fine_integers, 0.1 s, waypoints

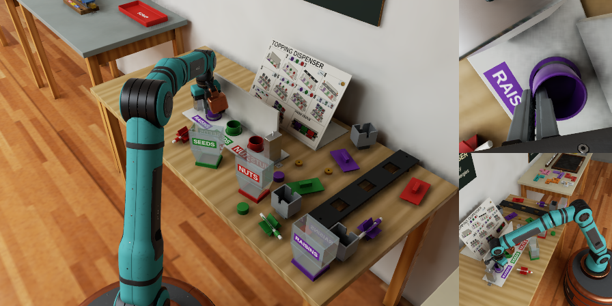R 647 562 49, 0 1 -100, 98 -20 0, 4. Base. Camera -52 -683 1000, 41 65 -64, 82 -56 -4
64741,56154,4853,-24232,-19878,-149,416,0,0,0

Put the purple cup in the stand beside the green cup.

64768,56112,4056,-24301,-19935,25,14,-22,67,-4
